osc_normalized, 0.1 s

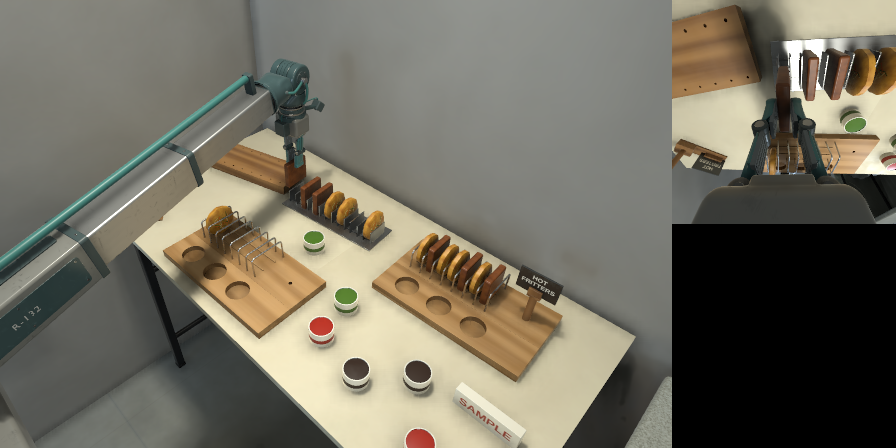R 930 180 918, 0 0 -100, 9 -100 0, 16. Base. Camera 224 -673 1636, 54 54 -65, 70 -71 0

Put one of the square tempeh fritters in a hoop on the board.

[-0.142, -0.006, 0.023, 0.011, -0.006, -0.002, 0.68, 0.000, 0.000, 0.000]
